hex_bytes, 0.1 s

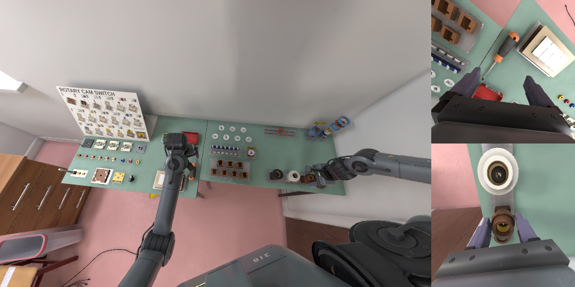R 490 756 124, 0 100 0, 0 0 100, 53. L -144 695 211, 0 100 0, -94 0 -33, 94. Base. Camera 822, 0 92 39, 100 0 0

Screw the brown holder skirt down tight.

8018007F97FE80075C9E7800800800800800800000800800800
